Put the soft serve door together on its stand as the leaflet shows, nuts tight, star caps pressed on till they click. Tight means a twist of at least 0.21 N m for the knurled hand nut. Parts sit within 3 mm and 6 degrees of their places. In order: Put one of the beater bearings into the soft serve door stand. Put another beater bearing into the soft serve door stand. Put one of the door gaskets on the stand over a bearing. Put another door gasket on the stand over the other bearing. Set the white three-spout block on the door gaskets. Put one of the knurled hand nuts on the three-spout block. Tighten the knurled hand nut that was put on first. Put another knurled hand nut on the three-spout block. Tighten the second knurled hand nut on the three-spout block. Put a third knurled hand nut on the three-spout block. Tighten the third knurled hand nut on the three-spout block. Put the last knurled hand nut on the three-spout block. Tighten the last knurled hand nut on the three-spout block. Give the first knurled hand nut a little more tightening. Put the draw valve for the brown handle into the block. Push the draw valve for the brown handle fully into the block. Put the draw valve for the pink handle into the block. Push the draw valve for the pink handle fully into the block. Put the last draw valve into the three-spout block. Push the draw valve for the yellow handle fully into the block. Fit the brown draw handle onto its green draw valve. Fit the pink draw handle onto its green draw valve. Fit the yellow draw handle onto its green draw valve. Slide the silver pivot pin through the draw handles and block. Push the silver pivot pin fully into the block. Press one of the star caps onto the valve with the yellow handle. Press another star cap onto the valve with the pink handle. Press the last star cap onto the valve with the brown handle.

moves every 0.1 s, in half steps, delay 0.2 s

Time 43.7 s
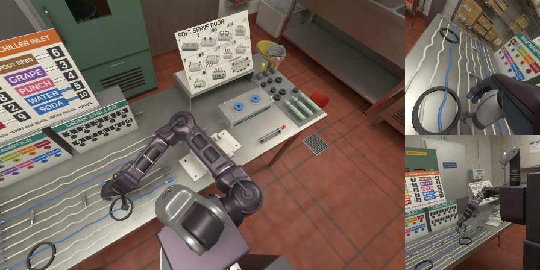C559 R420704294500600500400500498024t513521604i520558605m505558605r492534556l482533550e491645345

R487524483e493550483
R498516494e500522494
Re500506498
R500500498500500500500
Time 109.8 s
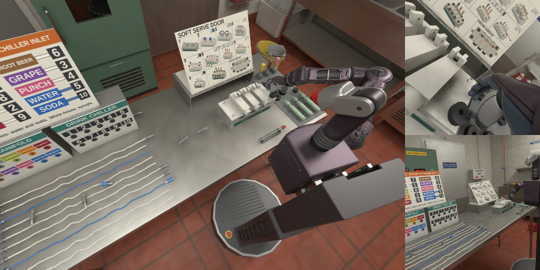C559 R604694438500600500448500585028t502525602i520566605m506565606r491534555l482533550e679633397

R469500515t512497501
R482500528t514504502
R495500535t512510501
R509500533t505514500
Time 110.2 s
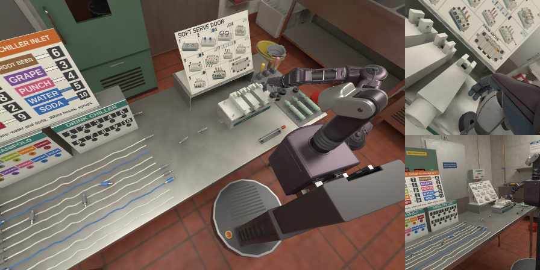C559 R599695436500600499447501585056t505497603i520566605m506565606r491534555l482533550e674633400

R522500526t499517500
R533502513t495516500
R538502499t490512500
R535504483t486505501
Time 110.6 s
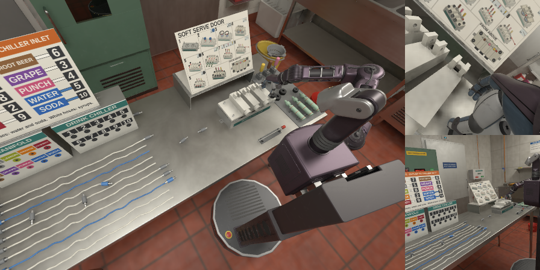C559 R599694442500600499448500585047t529506603i520566605m506565606r491534555l482533550e673633400

R524504470t486495502
R507506463t485486504
R495506460t484478504
R499506458t486471505
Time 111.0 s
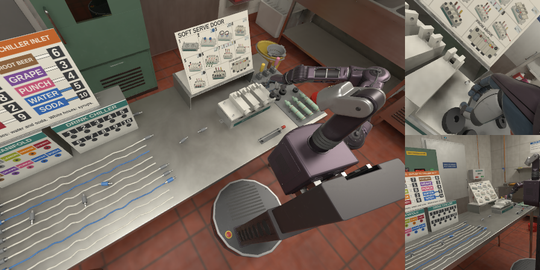C559 R604694441499600500448500585020t522533600i520566605m506565606r491534555l482533550e678634397

R509504459t490463505e515500489
R513504465t492457505e515498489
Rt498453504
Rt510474501
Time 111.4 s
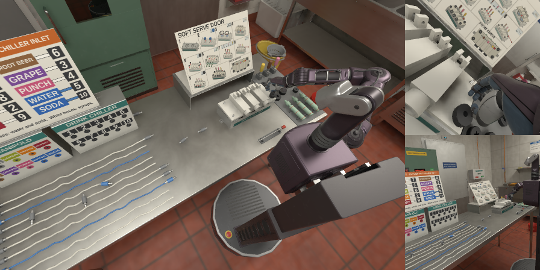C559 R604694436500600501448499585014t502539597i520566605m506565606r491534555l482533550e680634396

Rt511505502
Rt511516503
Rt506517502
Rt503509500
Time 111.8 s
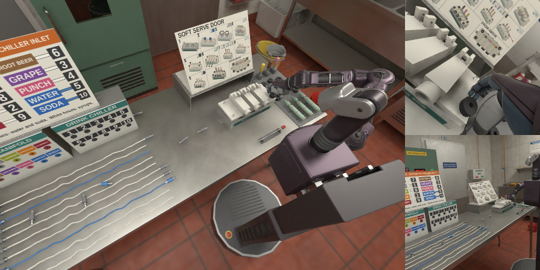C559 R605695433500600500448500585057t506496603i520566605m506565606r491534555l482533550e681634395

hold
hold
hold
R500496498
R502480500
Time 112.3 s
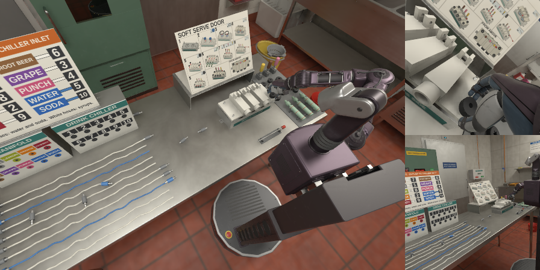C559 R605695433500600500448500585041t512513604i520566605m506565606r491534555l482533550e681634395

R510466505500496500500i500501500m500501500
R538476523500484500500
R565498541500470500500
R587514553500464500500
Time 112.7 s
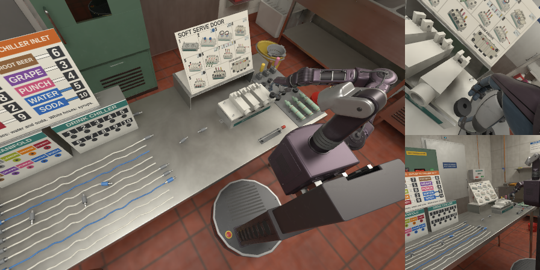C559 R606690434500600500446500584041t513513604i520566605m506566606r491534555l482533550e682633394

R593520557500460500500t500499500
R595524559502458500500
R595524559502458500500
R595524559502460498500
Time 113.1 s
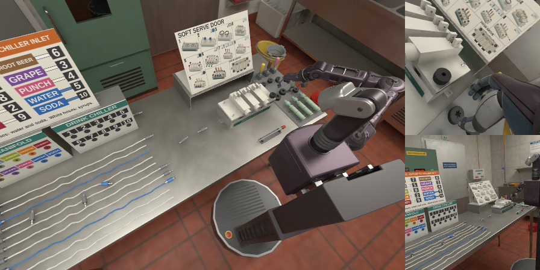C559 R624693445500600499427501568042t513512604i520566605m506566606r491534555l482533550e690636387

R593524557502460498500
R587522555502460500500e470518532
R576522550502464500500
R551526532502476500500
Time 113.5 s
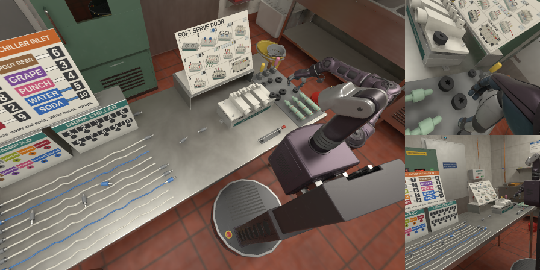C559 R643699457500600499411500545042t512512604i520567605m506566606r491534555l482533550e690641388

R525530516502488498500
R508520503502496498500
hold
hold
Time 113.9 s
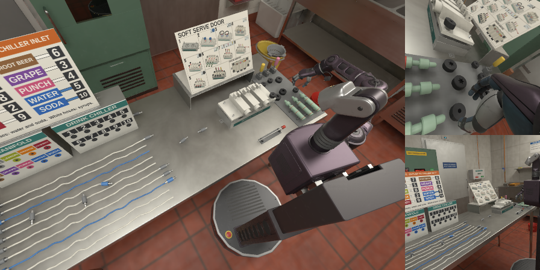C559 R653704463500600500405500531042t512512604i520567605m506566606r491534555l482533550e684645394

hold
R498510498
R498522496
R498530496
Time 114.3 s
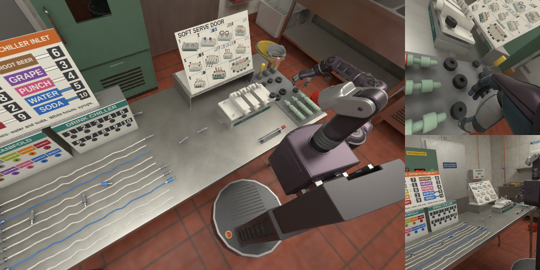C559 R653705463500600500405500531042t512512604i520567605m506566606r491534555l482533550e683646394

R498532496
R498530496
R498522498
R500512498
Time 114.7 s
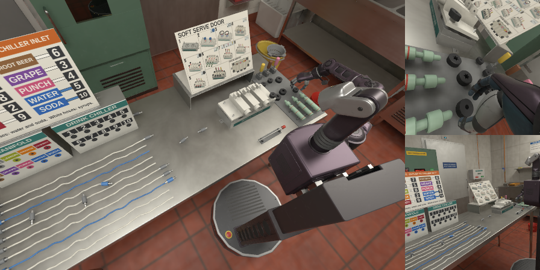C559 R653711462500600500405500531042t512512604i520567605m506566606r491534555l482533550e683648395

hold
hold
R498498498t500506500i500494500m500493500
Rt500512500i500488500m500487500
Rt500512500i500488500m500487500
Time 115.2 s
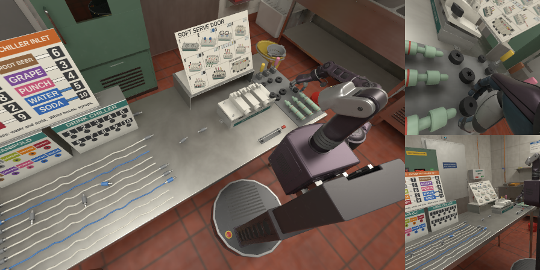C559 R653713462500600500405500531042t512512604i520567605m506566606r491534555l482533550e682650395

Rt500511500i500494500m499494500
Rt500502499i500499499m499497498
Rt501508498i499497499m499495498r500500499l500500499
Rt501514496i499493498m500492496r500500497l501500498
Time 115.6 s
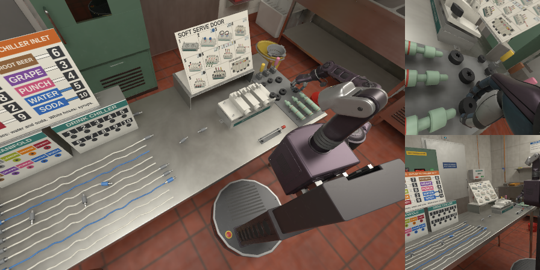C559 R652713462500600500405500531026t512519605i520557606m506557607r491534555l482533550e682650395

Rt502516496m500492497
Rt501516496i499492498m500491497l501500498
Rt501516496r500500498l501500498
Rr500500498
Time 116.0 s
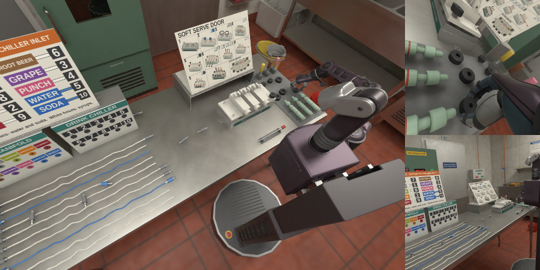C559 R653713462500600500405500531025t513519605i520557605m505557605r491534553l482533549e682650395

Rr500500498l500500498
hold
Rr500500498l500500498
R498488498
R498470498
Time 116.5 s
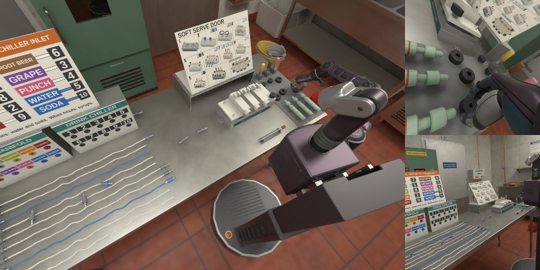C559 R653713462500600500405500531025t513519605i520557605m505557606r492534551l482533546e682650395

R498442496r500501498l500501499
R494414496500498500500
R479400490500496500500e507454491
R461400483498492500500e505452492
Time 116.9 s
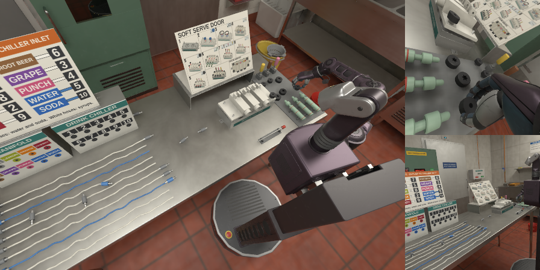C559 R652706462500600500405500531025t513519605i520557605m505557606r492534549l482534544e683647394

R438414475498486500500t500516496r500501499l500501499e500460496
R417434466500480500500e493472507
R403454462500476500500e487476509
R394470458500474500500
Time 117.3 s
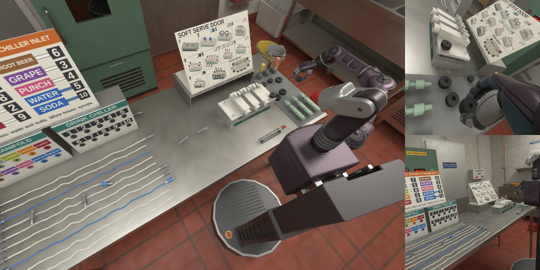C559 R643688459500600500403500524025t512519605i520557605m505557606r492535548l482534543e685639393

R392480458500474500500
R392482458500474500500
R392482456498474502500
R392482456498474502500e456484528
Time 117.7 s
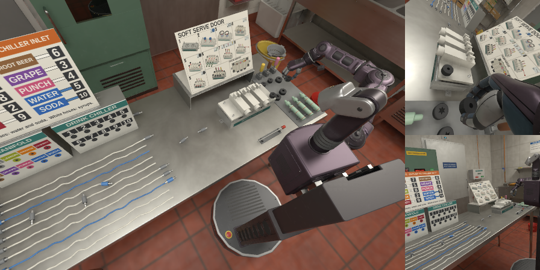C559 R623682451501600501400501507025t512519605i520556605m505557606r492535547l482535543e681635395

R392482458500474500500e448482530
R392480458500474500500e440478531
R394482456500474500500e438484529
R392482456500474502500e430486530
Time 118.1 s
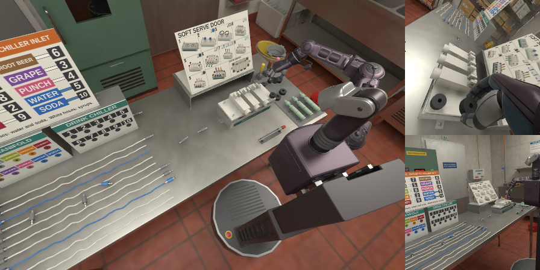C559 R601678443501600500401501489025t512519605i520556605m505557606r492535547l482535543e672632401

R392482458500474502500e424488528
R394482458500474500500e420488524
R392482456500474500500e415490521
R394482456500476500500e411492517
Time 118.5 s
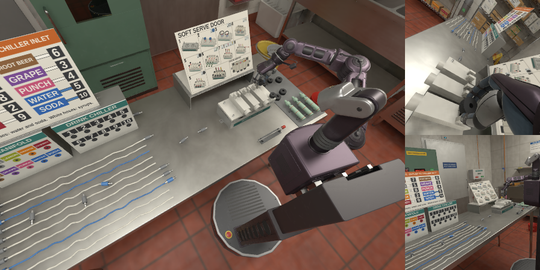C559 R580675435500600500404500471025t512519605i520556605m505557606r492535547l482535543e658628407

R392482456500476502500e407494511
R392480456500474502500e398496506
R396492458500474500500e398502500
R398510460500476500500e397514496
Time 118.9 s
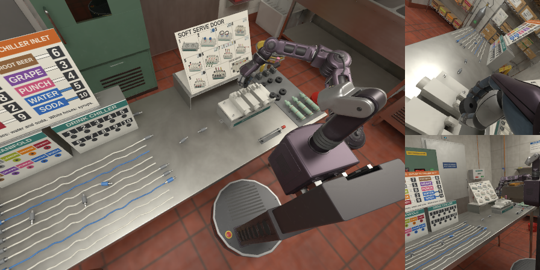C559 R558672427500600500411500454025t512520605i520556605m505557606r492535547l482535543e639626411

R417540466500480502500e415528497
R448568478502488502500
R477576488
R494558494
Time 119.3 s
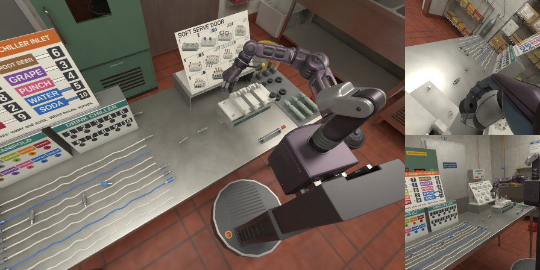C559 R540676420501600499419500441025t512520605i520556605m505557606r492535547l482535543e619629411

R500536496500500500500
R500516498
R500506498
hold
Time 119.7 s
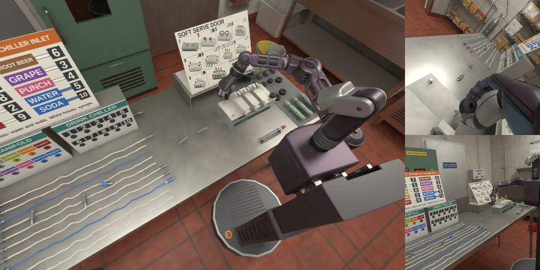C559 R539687419500600500420500440025t512520605i520556605m505557606r492535547l482535543e616636411

R500500498
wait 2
R500502498
R500506498t502516496r499501500
R498508500
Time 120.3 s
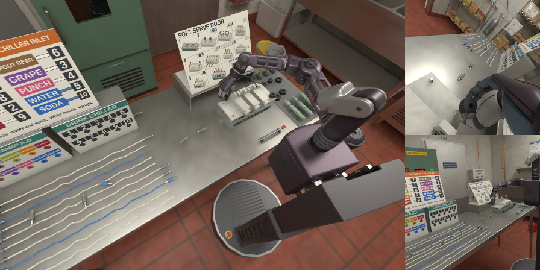C559 R538687419500600500420500440025t512520605i520556605m505557606r492535547l482535543e616637411

R498510498
R498512498
R500512498
R500510498
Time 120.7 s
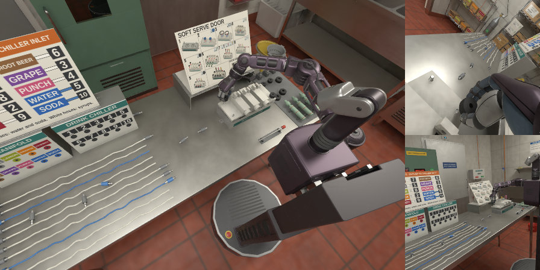C559 R538689419500600500420500440025t512519605i520556605m505557606r491536547l482535543e616638411

R500508498
R500508498
R500508498
R500508496
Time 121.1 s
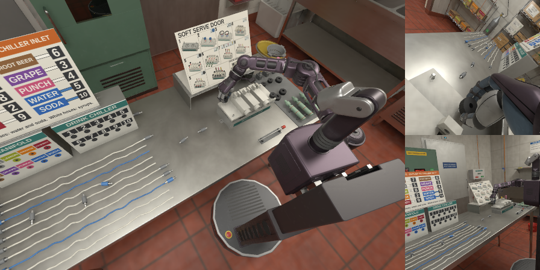C559 R538691420500600500420500440025t512519605i520556605m505557606r491536547l482535543e616639411

R500508496
R500508498
R500506498
R498504498
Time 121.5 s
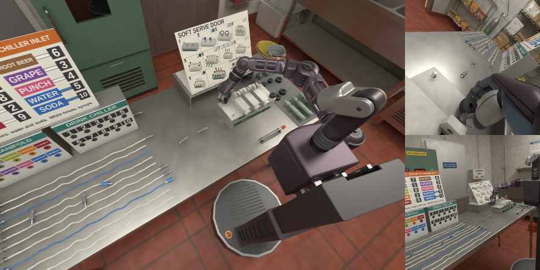C559 R539693419500600500420500440025t512519605i520556605m505557606r491536547l482535543e616640411

hold
hold
R498500498500506500500e506490500
R500500498500518500500
R500500500502554500500
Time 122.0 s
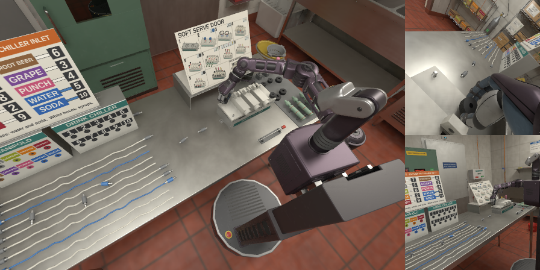C559 R539694419500600500420500440025t512519605i520556605m505556606r491536547l482535543e616641411

R498500500502588500500e542426497
R498500498500602502500
R498500498500600502500
R498500498500578502500
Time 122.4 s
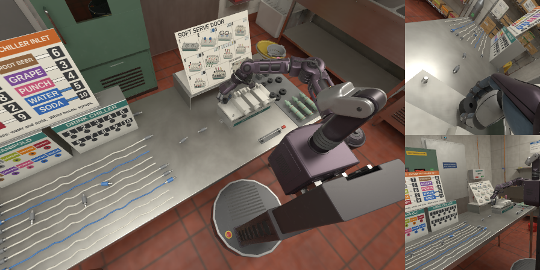C559 R538694419501600501405501469025t513519605i520556605m505556606r491536547l482535543e621633412

R500500498500550500500
R500500500500532500500t501514497i499494499m500493498
R500500500500524500500t502513497i499495499
R502500500500522500500t502512497m500494498e465474469
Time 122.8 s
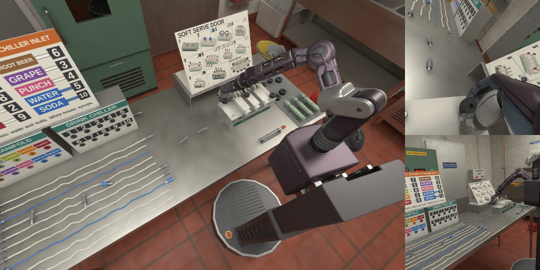C559 R538694419500600501403500523024t512519604i520556605m505557606r491536547l482535543e613609402

R500500500500520500500e489492489
R500500500498520500500
R500500500500522500500t502513497i499494498m500492497
R500500500500522500500t502511498m500493498
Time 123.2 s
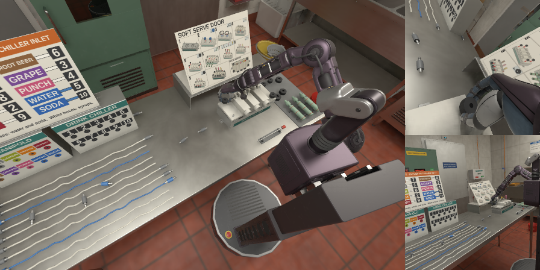C559 R539694419500600500407500538025t512520604i520557605m506557606r491536547l482535543e605603396

R500500500500522500500e520518520
R500500500500520500500t502513497m499492498
R500500498500530500500t501512497m499493498e514524519
R500500498500564500500i499495499e510544527
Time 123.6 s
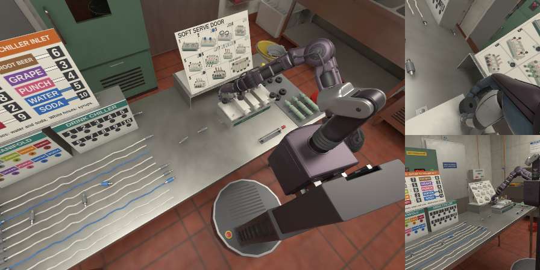C559 R539694419500600500414500551025t513519604i520556605m506557606r491536547l482535543e609606399

R500500498500582500500t501508498i499496499m500496498e502558530
Rt500502500i500499500m500499500e502550524
R500500498500500500500t500498500i500501500m500501500e522538522
R502500498500442500500t501496500i500504500m500503500e559552533
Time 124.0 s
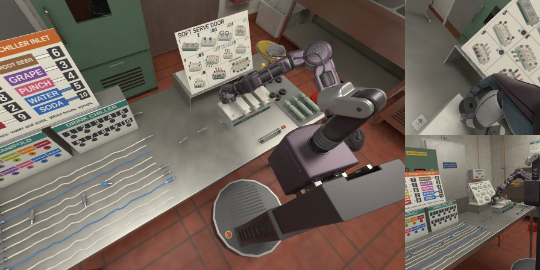C559 R538694419500600500439500579025t512519604i520557605m506557606r491536547l482535543e611613403

R502502498500410500500t501494500i500507500m500509500r500500501l500500501e573556534
R502502500500404500500t500494500i500508500m500510499r500498503
R500498498500414500500t500497500i500505500m500507499r500499502l501498504
R496498496500422502500m500502499r500499505l500499503
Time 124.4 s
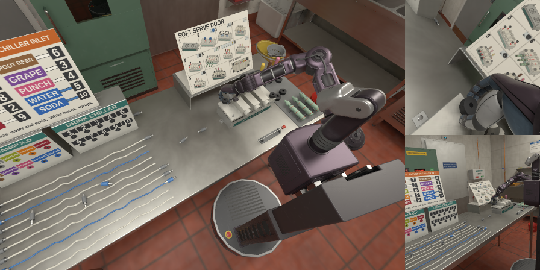C559 R539694419501600500421501561033t513515604i520560605m506561606r491536547l482535543e619623409

R496498498500422502500m500499500l501498503e524578518
R498500500500418502500r500500502l501499503e515604517
R502500500500430500500r500500502e503588508
R500500496500458500500
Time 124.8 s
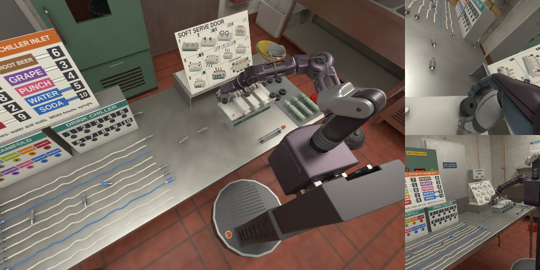C559 R538694419500600500400500509041t513512604i520565605m506567605r491535552l482533547e625631412

R498498494502484500500r500500502l500500501
Rl500500501
hold
Rr500499501
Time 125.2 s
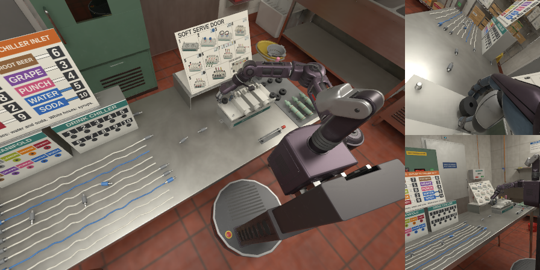C559 R539694420500600500403500476041t513513604i520565605m506566605r491535554l482532549e625643413

hold
R494500496
R483500493
R477500488
R480498478
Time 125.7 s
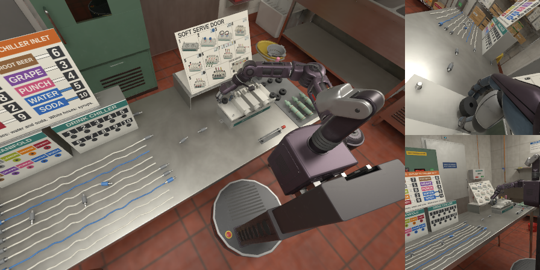C559 R538694420500600500403500476041t513513604i520565605m506566605r491534555l482532550e625643413

R484498471t500503500
R478498470
R468498478t502509500
R463500495t501512500
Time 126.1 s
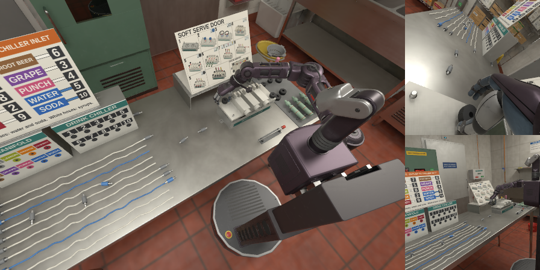C559 R535694417500600500403500476047t511506604i520565605m506566605r491534555l482532550e622642412

R465500511t499514499
R476500526t495513499
R491502533t492507499
R507502534t492501500
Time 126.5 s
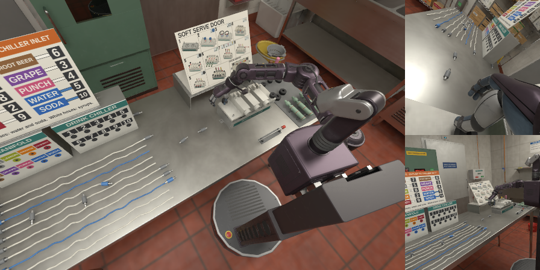C559 R529694414500600500403500476040t519513605i520565605m506566605r491534555l482532550e616643411

R518502529t493497500
R529502516t494493501
R534502501t496490501
R533500485t500487502
